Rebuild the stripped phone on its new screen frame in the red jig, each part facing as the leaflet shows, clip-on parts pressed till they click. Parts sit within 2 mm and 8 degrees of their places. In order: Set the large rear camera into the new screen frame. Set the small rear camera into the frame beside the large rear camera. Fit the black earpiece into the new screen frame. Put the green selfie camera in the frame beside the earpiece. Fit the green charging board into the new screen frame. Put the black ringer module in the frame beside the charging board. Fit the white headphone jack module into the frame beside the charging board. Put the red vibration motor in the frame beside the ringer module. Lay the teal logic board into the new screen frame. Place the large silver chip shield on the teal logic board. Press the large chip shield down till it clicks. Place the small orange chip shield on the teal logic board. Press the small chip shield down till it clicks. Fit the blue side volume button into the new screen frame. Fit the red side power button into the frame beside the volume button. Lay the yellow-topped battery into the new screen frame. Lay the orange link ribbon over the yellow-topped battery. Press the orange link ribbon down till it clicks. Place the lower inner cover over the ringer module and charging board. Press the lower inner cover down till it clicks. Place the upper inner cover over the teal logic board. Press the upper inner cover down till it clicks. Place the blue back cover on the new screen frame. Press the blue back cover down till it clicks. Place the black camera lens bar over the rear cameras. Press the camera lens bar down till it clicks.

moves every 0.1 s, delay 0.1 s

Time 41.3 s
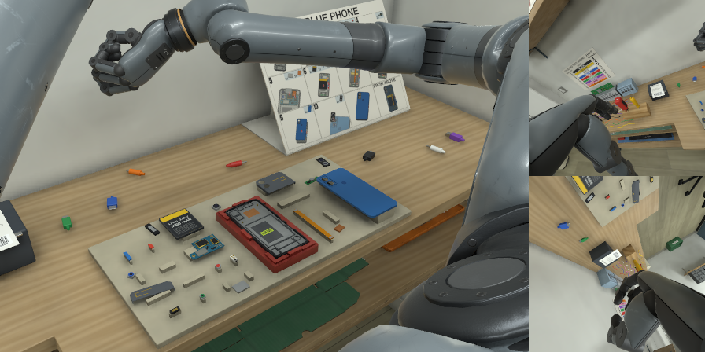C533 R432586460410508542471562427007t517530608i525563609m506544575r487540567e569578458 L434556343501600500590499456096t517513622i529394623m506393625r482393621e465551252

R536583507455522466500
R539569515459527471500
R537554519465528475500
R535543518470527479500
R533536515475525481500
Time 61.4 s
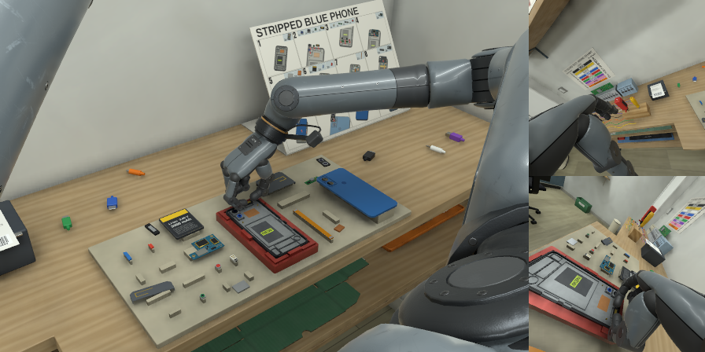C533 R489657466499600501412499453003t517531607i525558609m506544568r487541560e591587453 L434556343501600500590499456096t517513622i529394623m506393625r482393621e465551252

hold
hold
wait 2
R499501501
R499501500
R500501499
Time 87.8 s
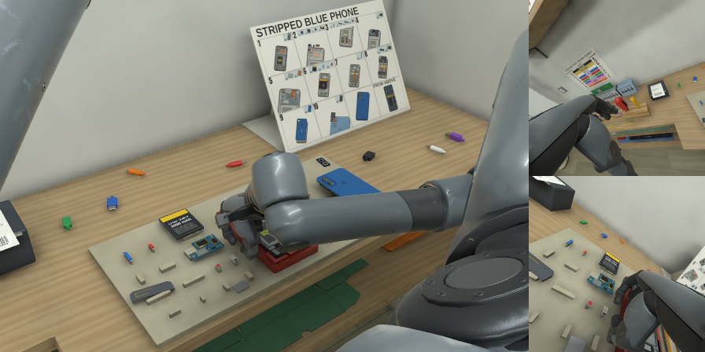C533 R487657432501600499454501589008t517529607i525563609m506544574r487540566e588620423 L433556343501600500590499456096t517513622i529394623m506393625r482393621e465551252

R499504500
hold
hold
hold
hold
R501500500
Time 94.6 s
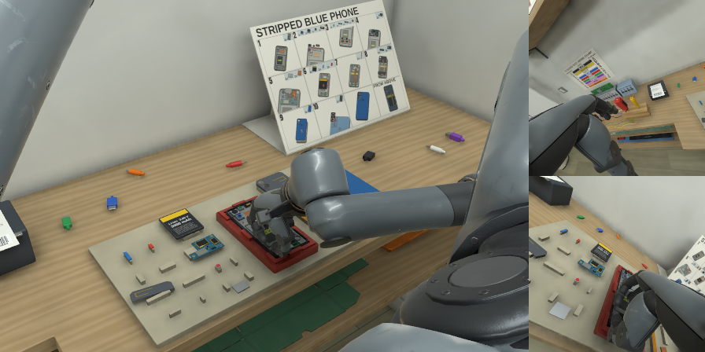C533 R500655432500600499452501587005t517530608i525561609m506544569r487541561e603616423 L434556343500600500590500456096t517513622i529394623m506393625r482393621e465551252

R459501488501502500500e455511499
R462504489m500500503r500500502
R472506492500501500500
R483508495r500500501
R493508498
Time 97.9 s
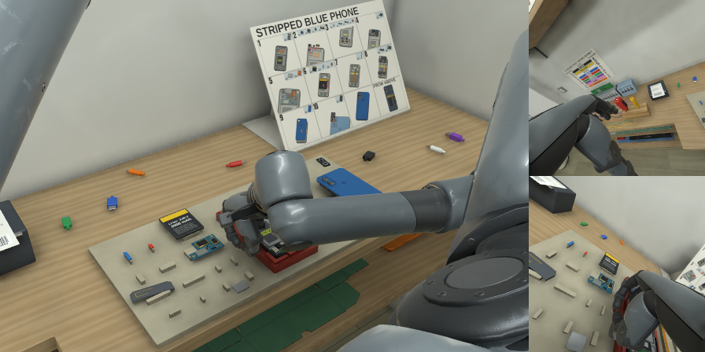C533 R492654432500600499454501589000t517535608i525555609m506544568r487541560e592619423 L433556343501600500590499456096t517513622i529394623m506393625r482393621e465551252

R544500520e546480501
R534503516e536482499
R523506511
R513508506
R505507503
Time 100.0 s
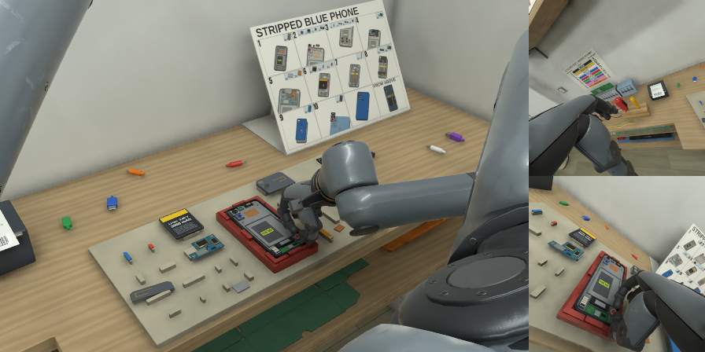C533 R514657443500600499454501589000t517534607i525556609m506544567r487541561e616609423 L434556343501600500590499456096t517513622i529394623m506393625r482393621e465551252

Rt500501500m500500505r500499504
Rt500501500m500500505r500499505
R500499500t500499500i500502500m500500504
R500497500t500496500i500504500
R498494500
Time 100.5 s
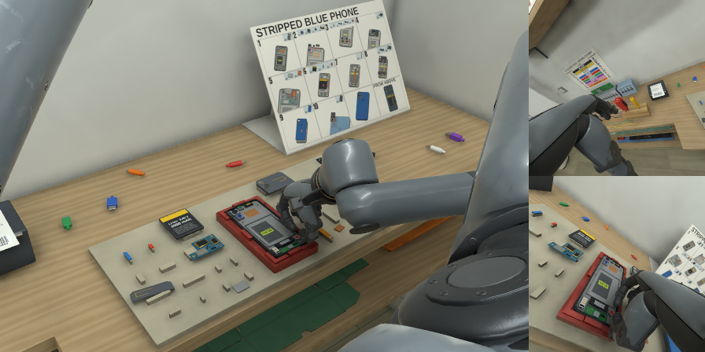C533 R514656443500600499454501589002t517533607i525560609m506543573r487540566e616609423 L434556343501600500590499456096t517513622i529394623m506393625r482393621e465551252

R491492500m500500501r500500501
R481493500
R467495499e465513509
R455496498e453515510
R447499499e445515508
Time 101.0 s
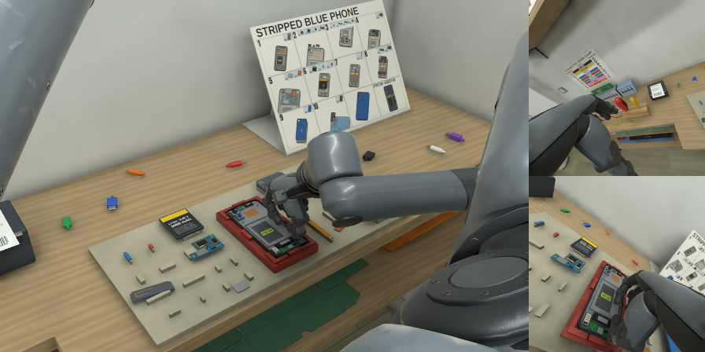C533 R506653443500600499454501589007t517530607i525563609m506543575r487540567e607612425 L434556343500600500590500456096t517513622i529394623m506393625r482393621e465551252

R443502499e442512504
R447504498e446508501
R455507498e455504499
R468510499
R481511500
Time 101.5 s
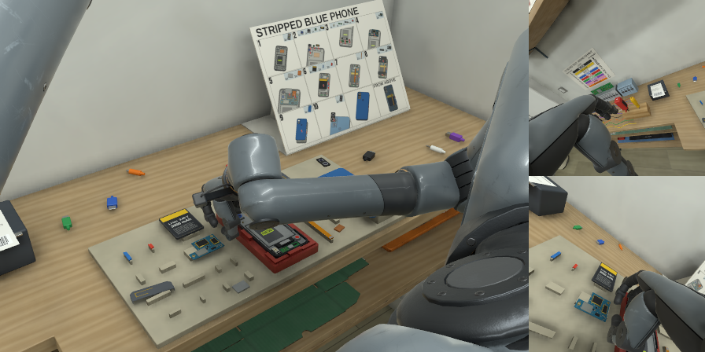C533 R477655442501600499454501589007t517530607i525563609m506543575r487540567e578618427 L433556343501600500590499456096t517513622i529394623m506393625r482393621e465551252

R492510500
R499507500
R501503500
hold
R500500500
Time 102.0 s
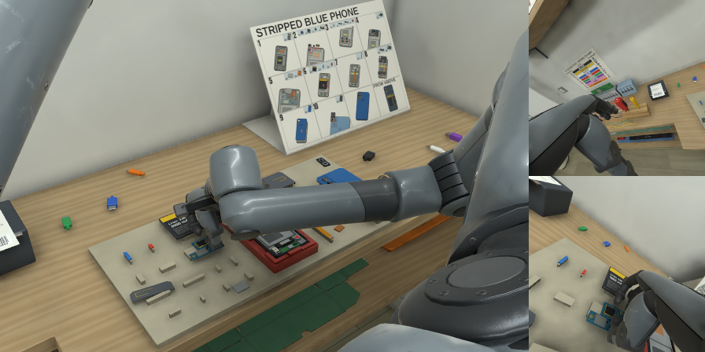C533 R472659442501600499454501589007t517530607i525563609m506543575r487540567e574618426 L434556343501600500590499456096t517513622i529394623m506393625r482393621e465551252

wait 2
R500502500
R500505500
R500506500
R500504500
R500502500
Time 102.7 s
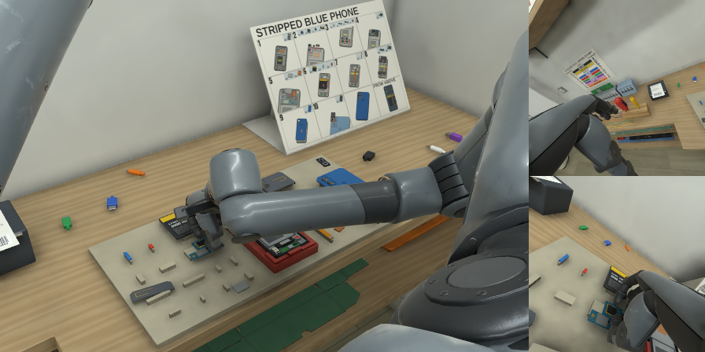C533 R472661442500600499454501589007t517530607i525563609m506543575r487540567e574618426 L434556343501600500590499456096t517513622i529394623m506393625r482393621e465551252

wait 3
Ri500500499
R500501500
hold
Ri500501500
hold
hold
Rt500504501i499496501
R500501500
Rt500504500i499495500
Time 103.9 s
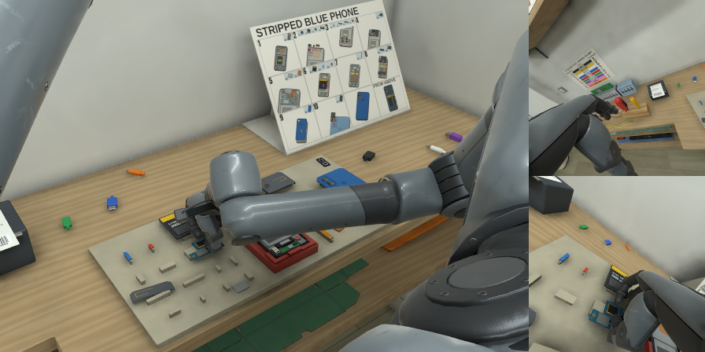C533 R472661442500600499454501589006t517530607i525563609m506543575r487540567e574618426 L434556343501600500590499456096t517513622i529394623m506393625r482393621e465551252

Ri499495500
Rt500499500i500499500
Rt501500499i500498499m500500499r500500499
Rt501501499i500498498m500500497r500500497
Rt501503499i500496499
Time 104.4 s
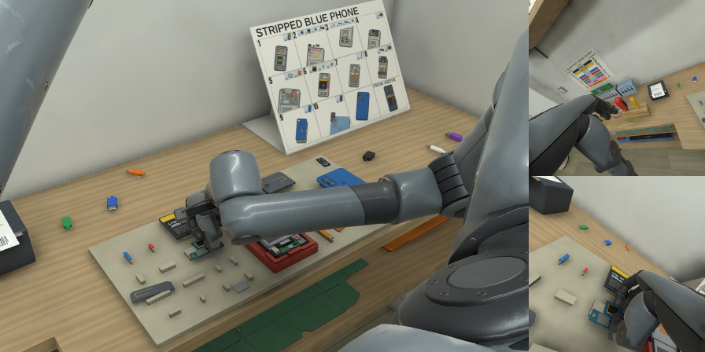C533 R472661442500600499454501589002t517532607i525559609m506543575r487540567e574618426 L434556343501600500590499456096t517513622i529394623m506393625r482393621e465551252

R500500500m500500497r500500497
R500498500m500500497r500500497
R501494501
R503489503i500497498m500500497r500501498
R509486509
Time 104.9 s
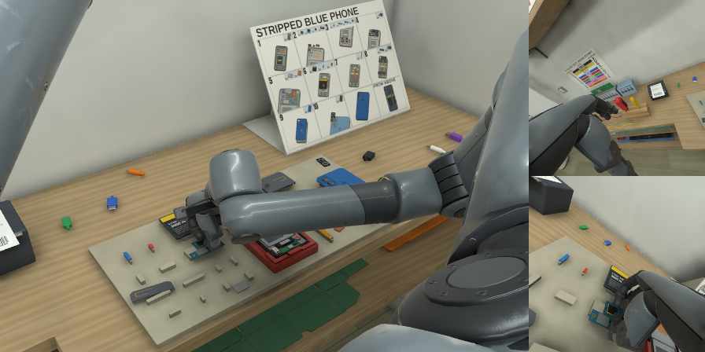C533 R472660442501600499454501589002t517532608i525558610m506544570r487540562e574618426 L434556343501600500590499456096t517513622i529394623m506393625r482393621e465551252

R517486516
R524488523m500501499r500501499e524492511
R529492529e529490512
R529496530e530490510
R527500527
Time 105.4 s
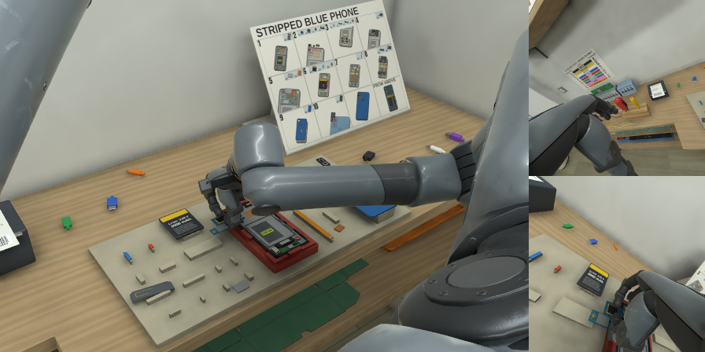C533 R482654452500600499454501589003t517532608i525558609m506544567r487542560e584615431 L434556343501600500590499456096t517513622i529394623m506393625r482393621e465551252

R521502521
R515505514
R508506508
R503506504
R501504501
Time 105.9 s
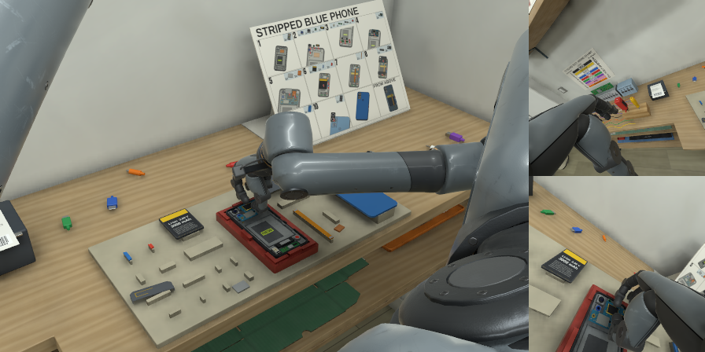C533 R493655462500600499454501589003t517532608i525558609m506544567r487542560e594612432 L434556343501600500590499456096t517513622i529394623m506393625r482393621e465551252

hold
R500501500
hold
hold
R500501500499500501500
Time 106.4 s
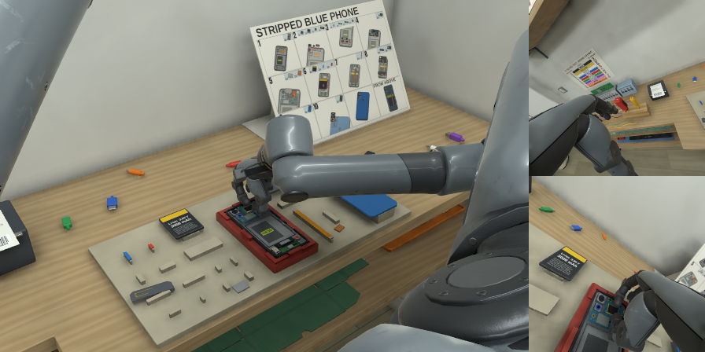C533 R493657463500600499454501589003t517532608i525558609m506544567r487542560e595612432 L434556343501600500590499456096t517513622i529394623m506393625r482393621e465551252

R501502500499500502500
R501503500
R500503500500500501500
hold
hold
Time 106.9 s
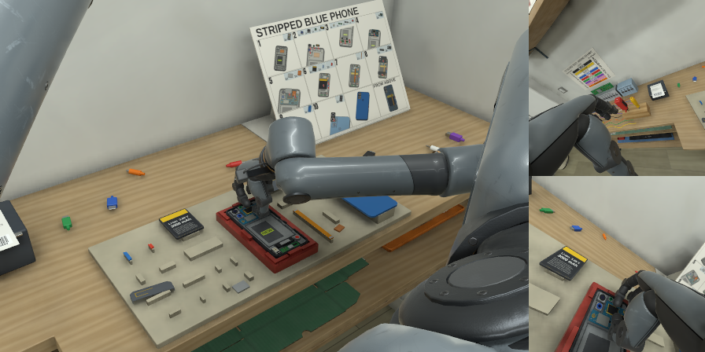C533 R493658463498600499454500589003t517532608i525558609m506544567r487542560e596612431 L434556343501600500590499456096t517513622i529394623m506393625r482393621e465551252

hold
R500501500t500502499i500498499
Rt500501500i500499500
R500499500t500499500i500501500
R500496499t500498500i500502500
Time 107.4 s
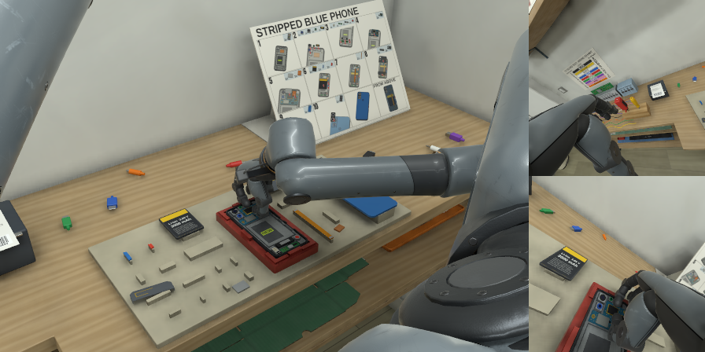C533 R493658463498600499454500589003t517532608i525558609m506544567r487542560e596612431 L434556343501600500590499456096t517513622i529394623m506393625r482393621e465551252

R500492493t500496500i500505500m500500501r500500501
R500490485i500505500m500499504r500499504
R499492474t500499500m500500505r500499505
R498495463500499499500m500500505r500499504e497506493
R497498455m500500504r500500503e495508491
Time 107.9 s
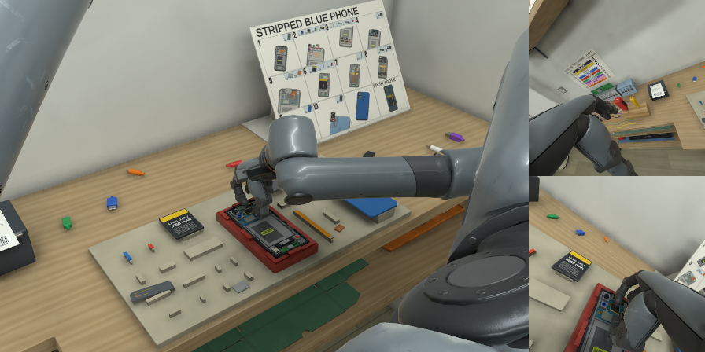C533 R493654456498600499454500589008t517529608i525563609m506544571r487541563e596614430 L434556343501600500590499456096t517513622i529394623m506393625r482393621e465551252

R497500451r500500502e493510488
R497502450500500499500e491511486
R497504451
R498507456500499499500
R498510462
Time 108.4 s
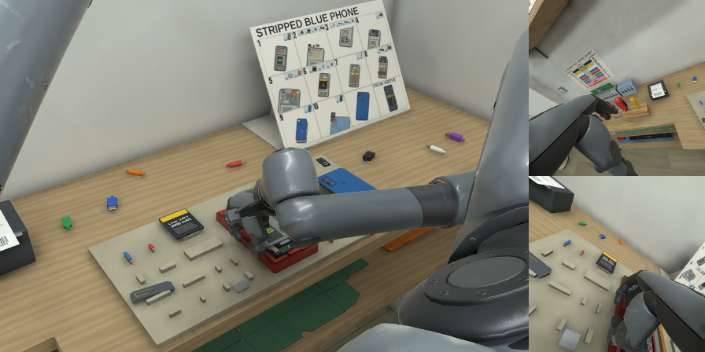C533 R491655430500600499453501588008t517529608i525563609m506544574r487541567e592619423 L434556343501600500590499456096t517513622i529394623m506393625r482393621e465551252

R499512474
R499512485
R500510494
R500507498
hold
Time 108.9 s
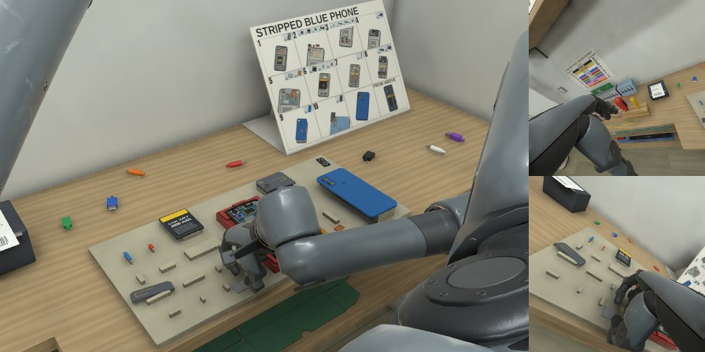C533 R490660417500600499453501588008t517529608i525563609m506544574r487541567e590622417 L434556343501600500590499456096t517513622i529394623m506393625r482393621e465551252

hold
hold
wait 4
R500502500
R500505500
R500505500
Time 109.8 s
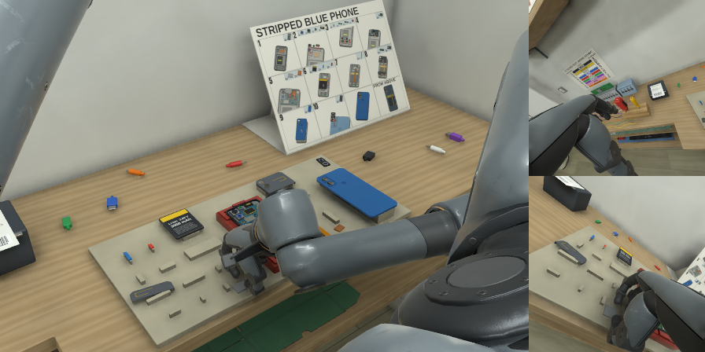C533 R490662417500600499452501588008t517529608i525563609m506544574r487541567e590622417 L434556343501600500590499456096t517513622i529394623m506393625r482393621e465551252

R500504500
hold
hold
hold
Rt500505500i499495500
hold
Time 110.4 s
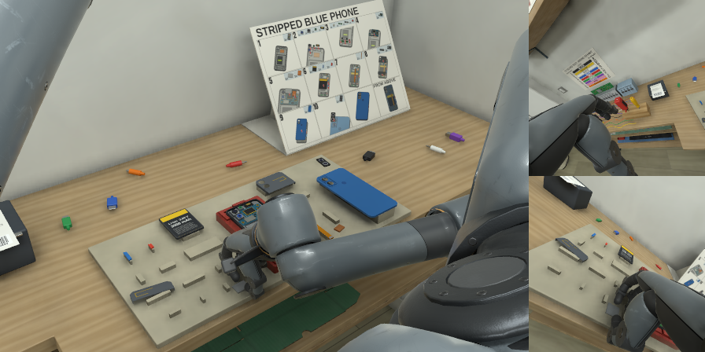C533 R490663417500600499452501588008t517529608i525563609m506544574r487541567e590622417 L434556343501600500590499456096t517513622i529394623m506393625r482393621e465551252

Ri499495500
Rt500498499i500499499
Rt501501498i500497498m500500499r500500499
Rm500500497r500500497
R501499500t501503499i500497499
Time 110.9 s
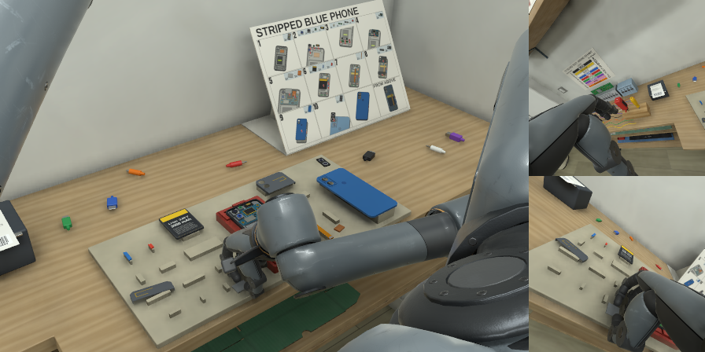C533 R490663417500600499452501588004t517531607i525559609m506544574r487541566e590622417 L434556343501600500590499456096t517513622i529394623m506393625r482393621e465551252

R501497500m500500497r500500497
R500493502m500500497r500500497e498498505
R500488505t501504499m500500497r500500497
R500484514m500500497r500501498
R501483526
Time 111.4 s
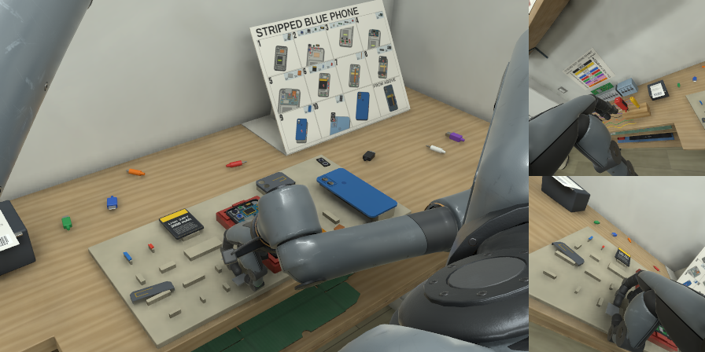C533 R490659419500600499452501588004t517531608i525559609m506544569r487541561e590621419 L434556343501600500590499456096t517513622i529394623m506393625r482393621e465551252

R502484538
R503488547500501500500
R503492552e507487518
R503496553e506486519
R502499550501501500500
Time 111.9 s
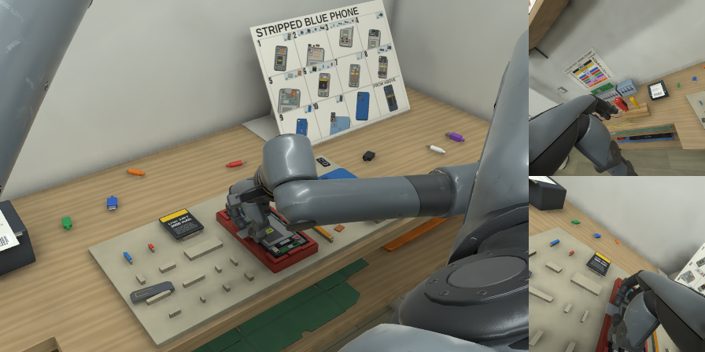C533 R492653443500600499453501588004t517531608i525559609m506544567r487542560e593617426 L434556343501600500590499456096t517513622i529394623m506393625r482393621e465551252

R502501545
R502504535
R502506524
R501507514
R500506506
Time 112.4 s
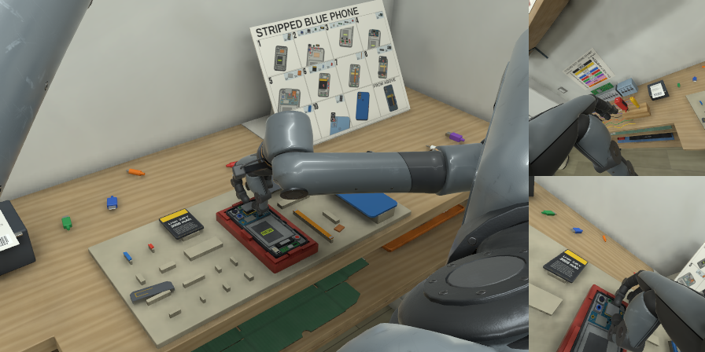C533 R493655462500600499454501589004t517531608i525559609m506544567r487542560e594612432 L434556343501600500590499456096t517513622i529394623m506393625r482393621e465551252

R500504501
R500502499
hold
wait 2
R501501500
R501502500499500501500
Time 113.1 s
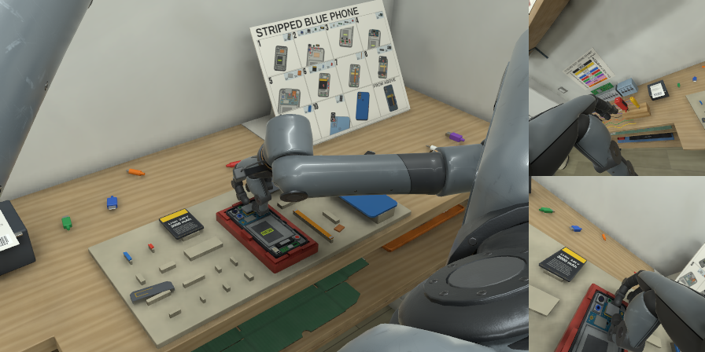C533 R493656463500600500454500589004t517531608i525559609m506544567r487542560e594613432 L434556343501600500590499456096t517513622i529394623m506393625r482393621e465551252

R501503500
R500503500
R500502500
R500501500
hold
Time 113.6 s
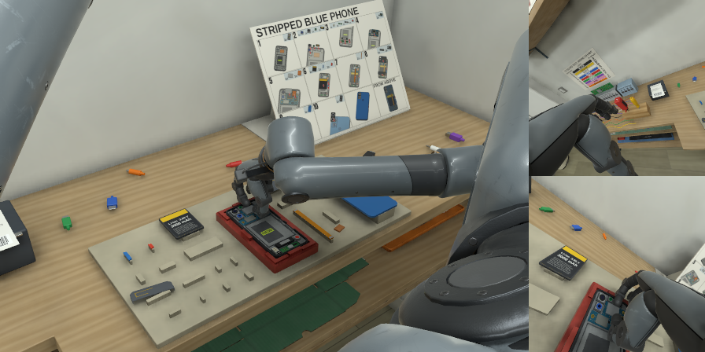C533 R493658463499600499454501589004t517531608i525559609m506544567r487542560e595613431 L434556343501600500590499456096t517513622i529394623m506393625r482393621e465551252

hold
hold
hold
R500501500
hold
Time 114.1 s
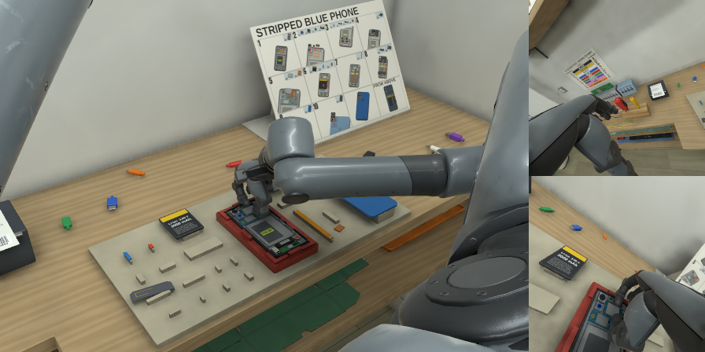C533 R493658463499600499454501589004t517531608i525559609m506544567r487542560e595613431 L434556343501600500590499456096t517513622i529394623m506393625r482393621e465551252

hold
Rt500502499i500498499
R500500500t500500499i500500501
Rt500499500i500501500
Rt500498500i500502500
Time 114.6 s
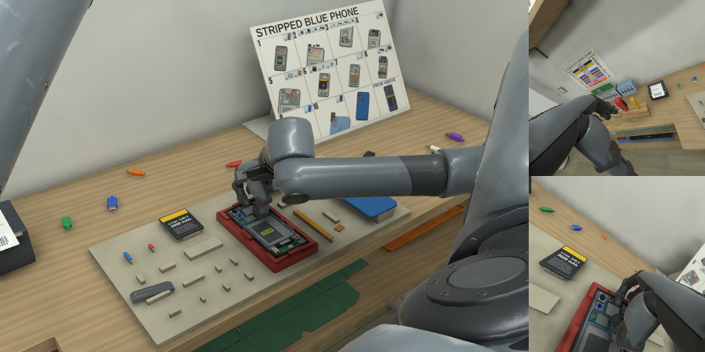C533 R493658463499600499454501589004t517531608i525559609m506544567r487542560e595613431 L434556343501600500590499456096t517513622i529394623m506393625r482393621e465551252

R500497500t500497500i500503500
R500495500t500499500
R500496500i500502500m500500502r500499502
Rm500500505r500499504
Ri500501500m500500506r500499505
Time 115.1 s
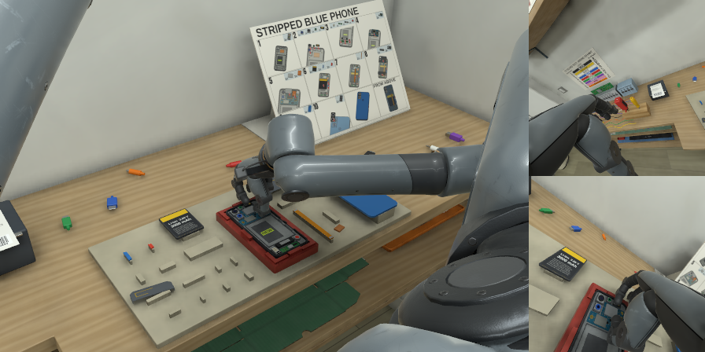C533 R493656463499600499454501589007t517529607i525562609m506544568r487541561e595613431 L434556343501600500590499456096t517513622i529394623m506393625r482393621e465551252

hold
Rm500500503r500500502
Rr500500501
Rt500505500i499495500r500500501
R499501499501500499500
R498502498i499495500
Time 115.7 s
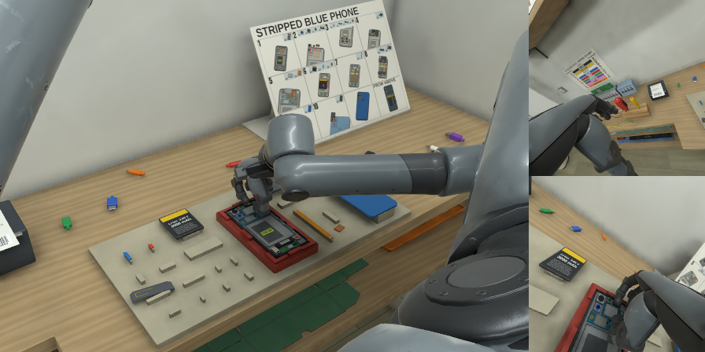C533 R493656463499600499454501589006t517530608i525562609m506544575r487540566e595613431 L434556343501600500590499456096t517513622i529394623m506393625r482393621e465551252

R498502498t500502500i499496500
R500503499t500502500i500498500
R500506500t500503500
R500508500t500500499i500498499
R501511500t501502499i500496498m500500498r500500498
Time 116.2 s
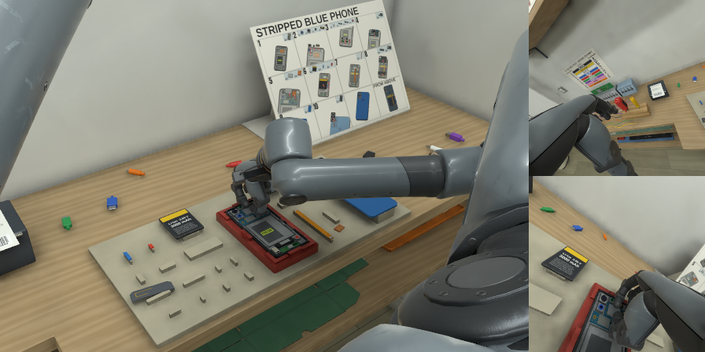C533 R492657462500600500454500589000t517535607i525556609m506544575r487540567e594613431 L434556343501600500590499456096t517513622i529394623m506393625r482393621e465551252

R501513500t501505498i499493497m500500497r500500497
R501514499m500500497r500500497e501500500
R502514499m500500497r500500497
Rt501503500m500500497r500500497
R502513499m500500497r500500497
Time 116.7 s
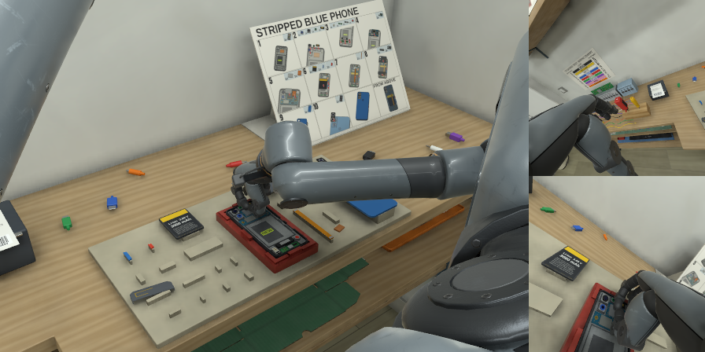C533 R492659462499600500454499589000t517538604i524551605m506544571r487540563e594613431 L434556343500600500590500456096t517513622i529394623m506393625r482393621e465551252

hold
Rm500500497r500500497
R502509499t501502501i500499500m500500498r500500499
R502501500t500498502i500504502m500500502r500500502
R502495500t500493503i501509503m500500506r500499506
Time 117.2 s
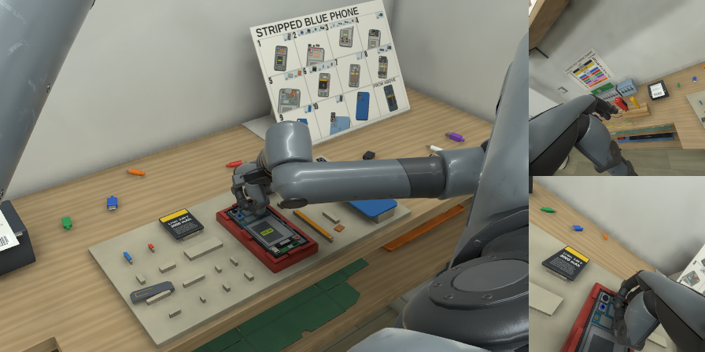C533 R492658462499600500454500589000t517539604i524551606m506544567r487540559e594613431 L434556343500600500590500456096t517513622i529394623m506393625r482393621e465551252

R501493500t500492503i501510503m500500506r500500506
R505491499m500500505r500500505
R511489498500498500500
R522490496500495500500
R534491495500492500500
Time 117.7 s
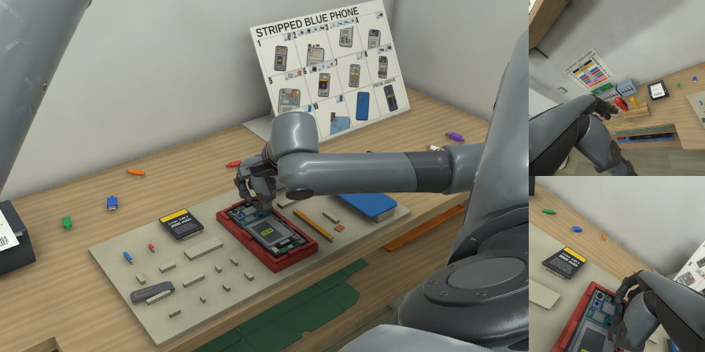C533 R496654461500600500452500588005t517531607i525562609m506544575r487540567e597612432 L434556343501600500590499456096t517513622i529394623m506393625r482393621e465551252

R544494494500490500500e551476497 L501500501
R551497492500488500500
R550499491500488500500
R545500491499489500500 L500500499
R539503493500490500500
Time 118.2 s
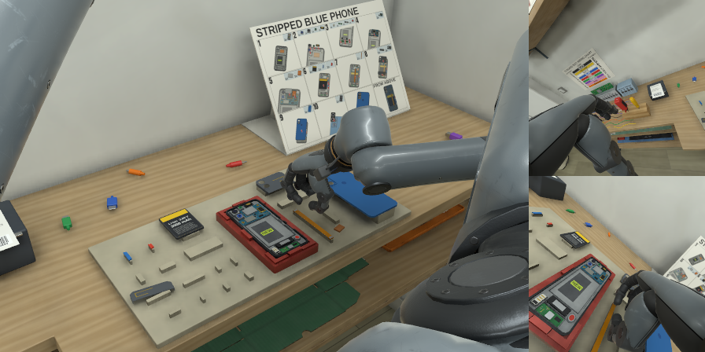C533 R521652457500600500435500576005t517531607i525562609m506544575r487540567e624599427 L434556343501600500590499456096t517513622i529394623m506393625r482393621e465551252

R533505495500492499500
R523508496500494499500
R513513498
R506515500500499500500
R501514500
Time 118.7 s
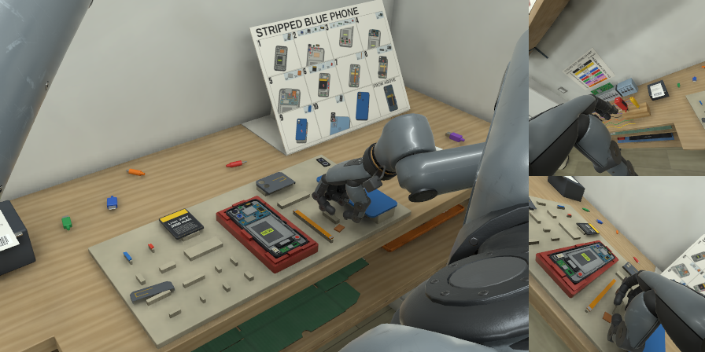C533 R534656455500600500427500568005t517531607i525562609m506544575r487540567e638588420 L434556343501600500590499456096t517513622i529394623m506393625r482393621e465551252

R500512500
R500509499
R500505500
hold
hold
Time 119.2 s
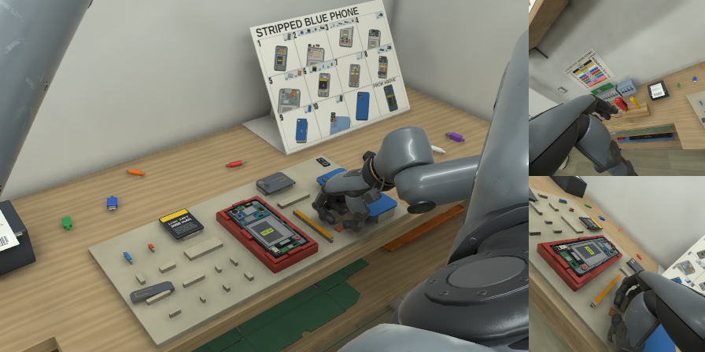C533 R534661455500600500427500568005t517531607i525562609m506544575r487540567e637590418 L434556343501600500590499456096t517513622i529394623m506393625r482393621e465551252

hold
hold
hold
R500499499
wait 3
R501501501
R501502502
R501503502
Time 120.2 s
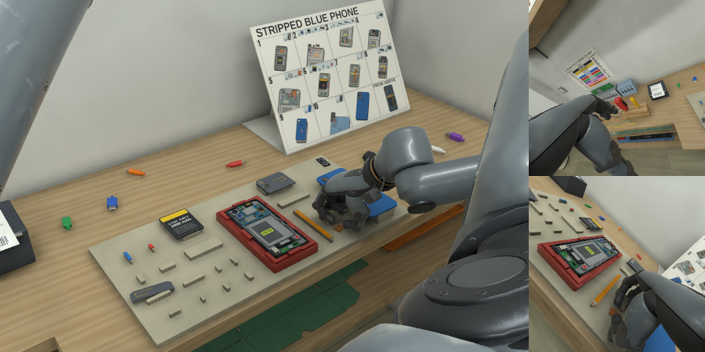C533 R534661455500600500427500568005t517531607i525562609m506544575r487540567e637590418 L434556343501600500590499456096t517513622i529394623m506393625r482393621e465551252

R501504501
R501504501
R500504501
hold
hold
